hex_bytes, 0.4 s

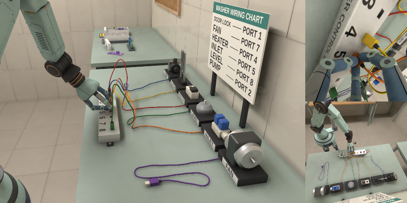R -181 479 911, 63 77 12, 76 -64 14, 7, tips 0 -4 142, 14 7 146, -13 7 146. Base. Camera 536, 0 45 90, 100 0 0

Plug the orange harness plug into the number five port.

8027CE84080C80B806FA2800800800800800800800800800800800800
